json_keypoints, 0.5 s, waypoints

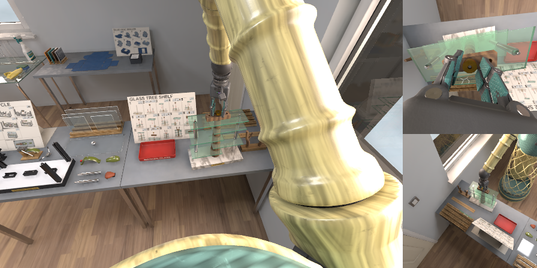R 745 -378 349, 0 0 -100, 60 80 0, 39. Base. Head -23 45. Camera 126 -32 892, 65 -27 -70, -38 -92 0
{"arm": {"points": [745.3, -377.7, 469.1, 727.7, -401.7, 349.2, 762.8, -354.5, 349.0]}, "base": [0.0, 0.0, 0.000], "head": [-0.394, 0.782]}

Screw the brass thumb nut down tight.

{"arm": {"points": [745.9, -378.0, 469.5, 758.7, -404.6, 349.5, 732.2, -352.0, 349.5]}, "head": [-0.392, 0.782]}
